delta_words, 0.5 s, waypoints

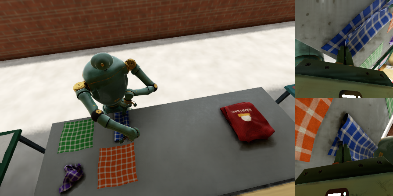R -235 1131 503, -46 83 32, -68 -56 47, 2. L -267 1129 720, -33 83 -44, -54 -55 -64, 2. Base. Camera 1955, -3 78 62, 100 4 0

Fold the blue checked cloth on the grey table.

R right 2 down 4 tipnear 1 cw 2 tipleft 1 close 2 L right 2 down 4 away 1 ccw 2 tipleft 2 close 2 B500500500
